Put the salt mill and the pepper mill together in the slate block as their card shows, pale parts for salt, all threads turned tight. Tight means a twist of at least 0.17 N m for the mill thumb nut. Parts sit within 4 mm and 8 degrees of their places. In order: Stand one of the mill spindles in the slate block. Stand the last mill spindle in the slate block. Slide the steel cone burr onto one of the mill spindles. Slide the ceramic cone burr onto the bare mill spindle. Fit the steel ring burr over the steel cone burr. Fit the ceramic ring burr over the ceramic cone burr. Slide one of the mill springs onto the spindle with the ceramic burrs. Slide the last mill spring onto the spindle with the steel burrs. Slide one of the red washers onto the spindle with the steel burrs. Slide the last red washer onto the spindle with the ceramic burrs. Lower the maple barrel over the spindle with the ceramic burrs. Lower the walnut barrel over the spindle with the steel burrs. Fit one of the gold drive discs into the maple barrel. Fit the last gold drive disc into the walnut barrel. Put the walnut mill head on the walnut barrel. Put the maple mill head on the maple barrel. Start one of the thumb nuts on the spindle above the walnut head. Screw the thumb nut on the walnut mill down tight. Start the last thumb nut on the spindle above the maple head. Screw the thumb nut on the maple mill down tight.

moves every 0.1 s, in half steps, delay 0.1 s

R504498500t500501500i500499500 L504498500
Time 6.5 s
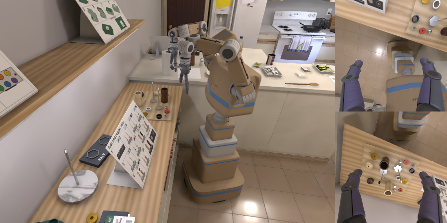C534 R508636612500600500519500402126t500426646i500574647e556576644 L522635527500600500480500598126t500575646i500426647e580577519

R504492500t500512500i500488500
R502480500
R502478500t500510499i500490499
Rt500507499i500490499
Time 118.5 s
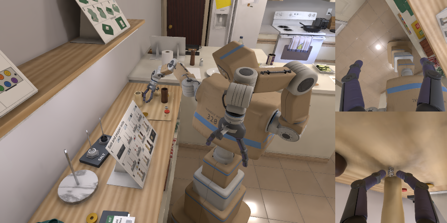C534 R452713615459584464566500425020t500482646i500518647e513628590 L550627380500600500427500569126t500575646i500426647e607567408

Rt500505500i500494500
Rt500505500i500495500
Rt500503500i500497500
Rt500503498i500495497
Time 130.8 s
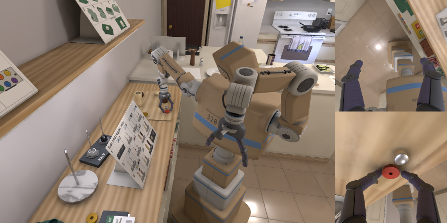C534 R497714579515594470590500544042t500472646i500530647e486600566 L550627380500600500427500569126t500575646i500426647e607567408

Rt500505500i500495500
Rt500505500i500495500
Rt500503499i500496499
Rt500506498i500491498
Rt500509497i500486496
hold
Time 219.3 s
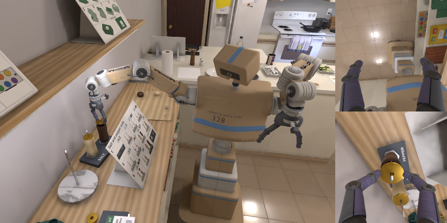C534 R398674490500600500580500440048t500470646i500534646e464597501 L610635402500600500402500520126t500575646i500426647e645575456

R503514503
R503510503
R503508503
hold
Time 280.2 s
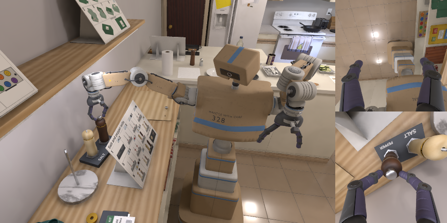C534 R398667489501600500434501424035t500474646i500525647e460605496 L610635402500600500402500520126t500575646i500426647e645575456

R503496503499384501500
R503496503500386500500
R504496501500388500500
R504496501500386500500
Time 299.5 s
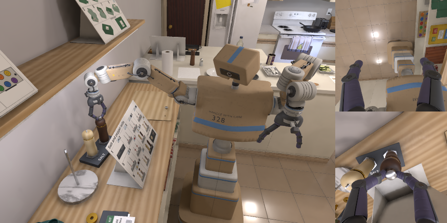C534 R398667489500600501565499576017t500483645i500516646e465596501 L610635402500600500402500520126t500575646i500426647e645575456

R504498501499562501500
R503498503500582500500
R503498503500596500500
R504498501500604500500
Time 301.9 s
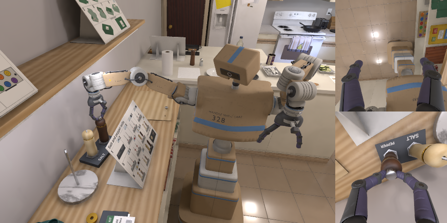C534 R398667489500600500437500422017t500483645i500517646e459605496 L610635402500600500402500520126t500575646i500426647e645575456

R503498503500514500500
R504498501500526500500
R504498501500522500500
hold
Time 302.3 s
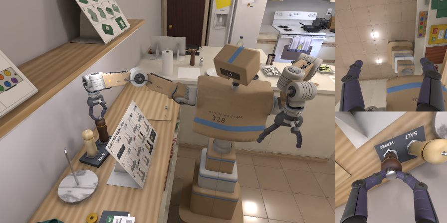C534 R398667489500600500433500426017t500483645i500517646e459606496 L610635402500600500402500520126t500575646i500426647e645575456

hold
R503498503500502500500t500520491i500470485
R503498503500504500500t500507497i500489496
Rt500499500i500501500
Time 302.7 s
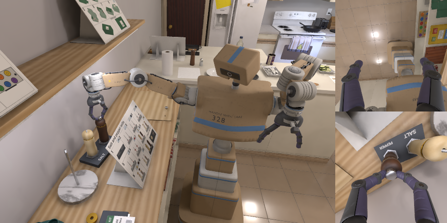C534 R398667489500600500428500431017t500483645i500517646e459606495 L610635402500600500402500520126t500575646i500426647e645575456

R503496503500500500500t500497500i500503500
R503488503t500496500i500504500
R504478501t500493500i500507500
R507464501
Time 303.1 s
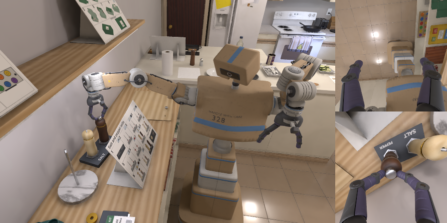C534 R398666489500600500428500431026t500478645i500521646e459606495 L610635402500600500402500520126t500575646i500426647e645575456

R507456501
R504454501t500499501
R503464503
R503478503
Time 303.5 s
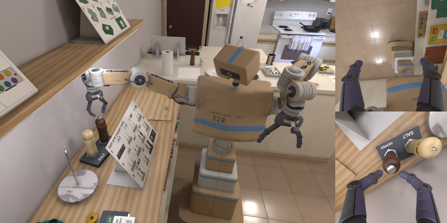C534 R398658489500600500428500431036t500473646i500526646e460605493 L610635402500600500402500520126t500575646i500426647e645575456

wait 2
R504496501
hold
B503503493
B508508480
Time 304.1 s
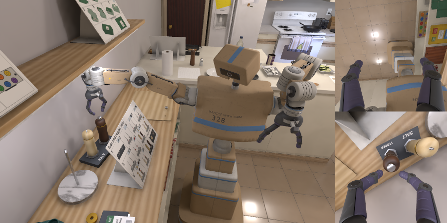C534 R398657489500600500428500431036t500474646i500526646e461605493 L610635402500600500402500520126t500575646i500426647e645575456

B514513465
B519518453
B524523441
B528526431
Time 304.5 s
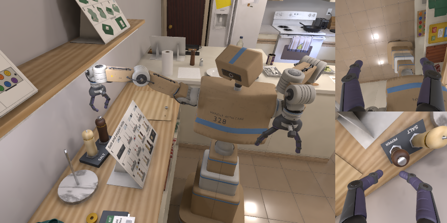C534 R402657500500600500422500437036t500474646i500526646e464605498 L605635395500600500404500529126t500575646i500426647e644575445

B530528425
B531528422
B532529421
B530527427
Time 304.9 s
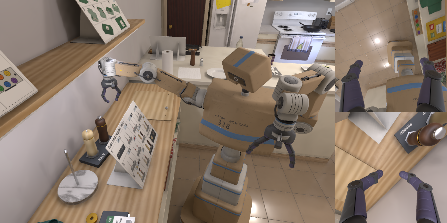C534 R413657525500600500411500455036t500474646i500526646e474605511 L590635380500600500412500548126t500575646i500426647e639575421

B528526432
B523522442
B519518453
B513512467
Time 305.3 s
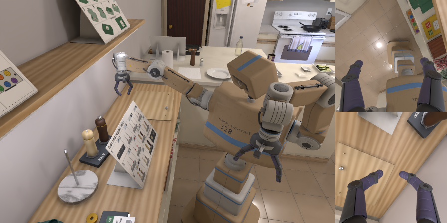C534 R428657545500600500404500473036t500474646i500526646e484605520 L574635369500600500423500564126t500575646i500426647e630575401

B507507482
hold
R506496501
hold
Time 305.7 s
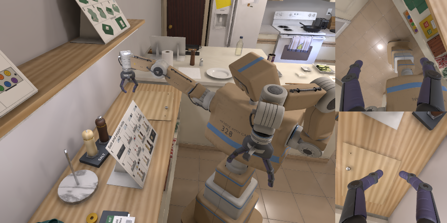C534 R434657552500600499402500479036t500474646i500526646e489605522 L568635366500600500427500569126t500575646i500426647e626574394

hold
hold
hold
hold
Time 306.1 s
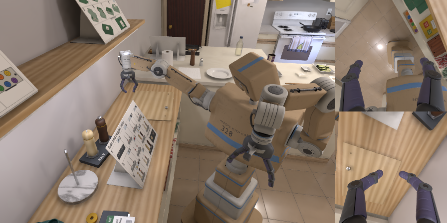C534 R434657552500600500402500479036t500474646i500526646e489605522 L568635366500600500427500569126t500575646i500426647e626575394

R508498502
R518508510500492500500
R533518519500482500500
R554534532500464500500
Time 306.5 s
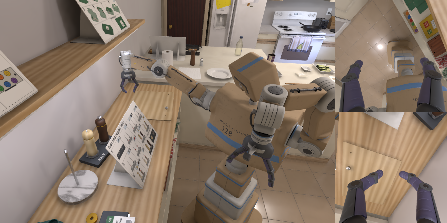C534 R435658552500600500403500477036t500474646i500526646e489604523 L568635366500600500427500569126t500575646i500426647e626575394

R571544542500446500500
R581552550500430500500
R585554551502418500500
R581556550502412498500
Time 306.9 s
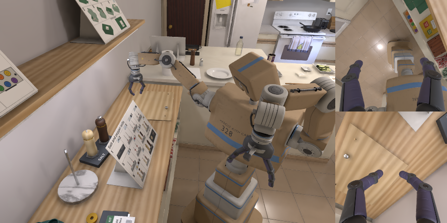C534 R447667561500600499416499445036t500474646i500526646e501597537 L569635366500600500427500569126t500575646i500426647e626575394

R580554548502408498500
R580554548502406498500
R578552547500408500500e556494535
R579552550500408500500
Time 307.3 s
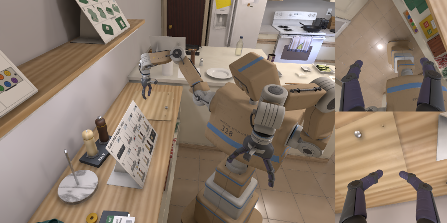C534 R463678571500600500466500406036t500474646i500526646e516595551 L569635366500600500427500569126t500575646i500426647e626575394

R581552552500410500500
R581554552502414500500
R583556553502416500500
R581554550500428500500
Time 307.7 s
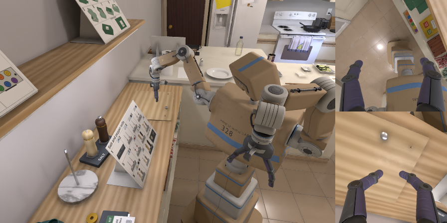C534 R478690581500600500528500404036t500474646i500526646e526595557 L569635366500600500427500569126t500575646i500426647e626575394

R574550547500444500500
R561540540502464500500
R545528528502484500500
R526512514500496500500
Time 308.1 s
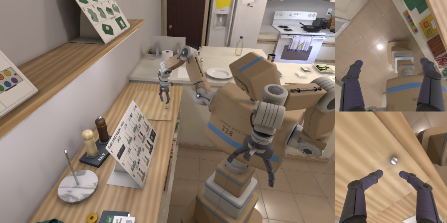C534 R493701591500600500564500423036t500474646i500526646e532597561 L569635366500600500427500569126t500575646i500426647e626575394

hold
hold
hold
hold
hold
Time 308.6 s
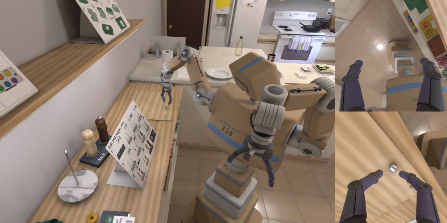C534 R496703592500600500566500425036t500474646i500526646e533598562 L569635366500600500427500569126t500575646i500426647e625575394

R502498502
hold
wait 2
R504510493
R505526487
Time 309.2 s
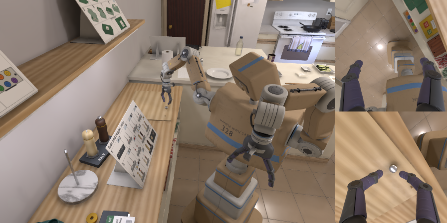C534 R496703593500600500566500425036t500474646i500526646e532598562 L569635366500600500427500569126t500575646i500426647e625575394

R503540486
R502544492
R503536497502500500500
R504524499
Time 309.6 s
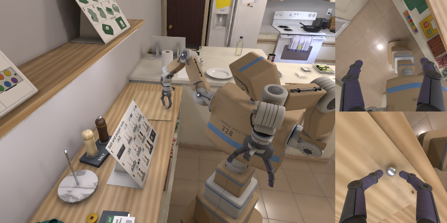C534 R496711591500600500566499425036t500474646i500526646e531602564 L569635366500600500427500569126t500575646i500426647e625575394

R504510501
hold
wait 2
Rt500506500i500496501
R502498498
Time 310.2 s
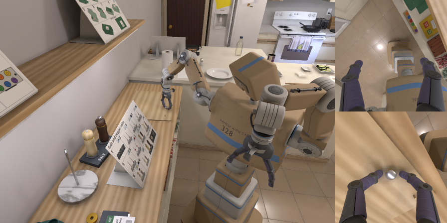C534 R496714591500600500566500425036t500474646i500526646e530604565 L569635366500600500427500569126t500575646i500426647e626575394

Rt500506500i500496500
Rt500506500i500494500
Rt500506500i500494500
Rt500506500i500495500
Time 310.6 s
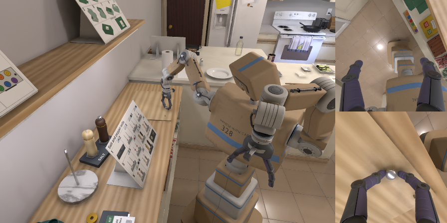C534 R496714590500600500566500425024t500481646i500521647e530604565 L569635366500600500427500569126t500575646i500426647e626575394

Rt500503499i500496499
Rt500506497i500490496
Rt500510495i500484493
Rt500511495i500483493
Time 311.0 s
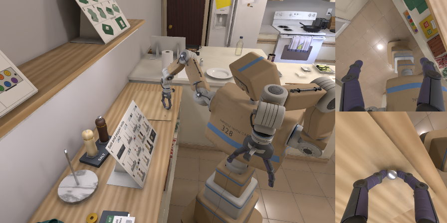C534 R496714590500600500566500425019t500483646i500519647e530604565 L569635366500600500427500569126t500575646i500426647e625575394

Rt500512496
hold
hold
R502486500
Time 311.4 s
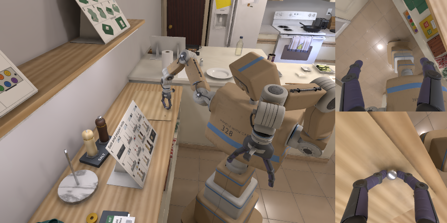C534 R496715590500600500566500425018t500484646i500518646e530604565 L569635366500600500427500569126t500575646i500426647e626575394

R502472500
R502454498
R500440500
R483428502
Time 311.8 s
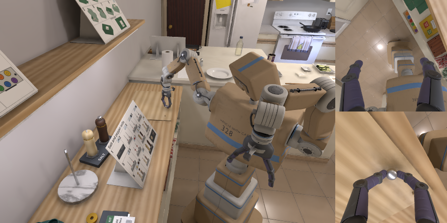C534 R496710590500600500566500425018t500484646i500518646e531601564 L569635366500600500427500569126t500575646i500426647e626575394

R462428506
R441450510
R432476512
R441494510
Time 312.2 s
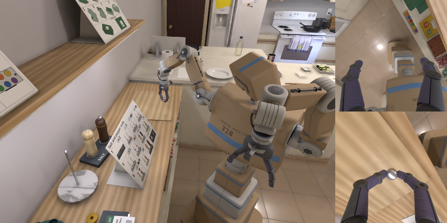C534 R488697591500600501566500425018t500484646i500518646e528597559 L569635366500600500427500569126t500575646i500426647e625575394

R458496507
R479496502
hold
hold
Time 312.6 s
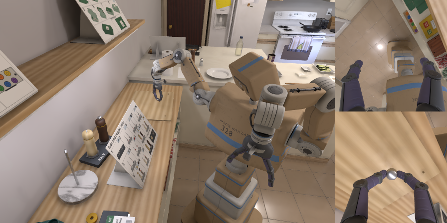C534 R478697593501600500566500425018t500484646i500518646e521600558 L568635366500600500427500569126t500575646i500426647e626575394

hold
hold
B500498507
B500495520
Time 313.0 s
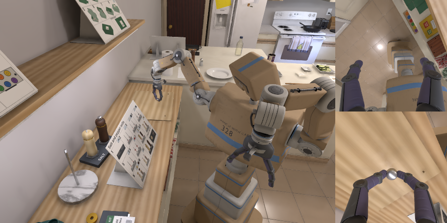C534 R478697593500600500566500425018t500484646i500518646e521600558 L569635366500600500427500569126t500575646i500426647e626575394

B499491535
B499488548
B499485559
B499482570
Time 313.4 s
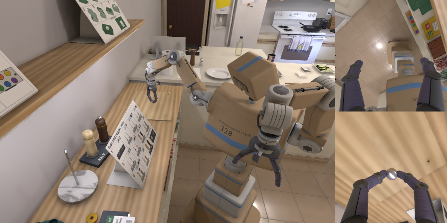C534 R465697584500600500572500431018t500484646i500518646e511600553 L575635366500600500422500562126t500575646i500426647e629575398

B498481575
B498480579
R504496502 B499480577
B499480575
